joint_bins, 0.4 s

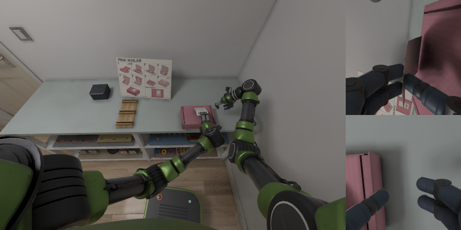R joints 12 35 76 45 -109 79, 690 -258 912, 24 5 -97, 18 -98 0, 31, tips 0 -25 146, 12 23 147, -12 24 147. L joints -50 18 85 -35 -81 59, 603 -126 919, 97 16 -16, -16 -2 -99, 0, tips 0 7 144, 12 -6 146, -12 -5 146. Torso joints 590. Base. Head 7 54. Camera 107 6 1586, 58 7 -81, 12 -99 0

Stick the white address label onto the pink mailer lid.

128 128 128 128 128 128 63 128 128 128 128 128 128 128 128 128 128 129 127 128 128 128 0 128 128 128 128 128 128 128 128 128 128 128 128 128 128 128
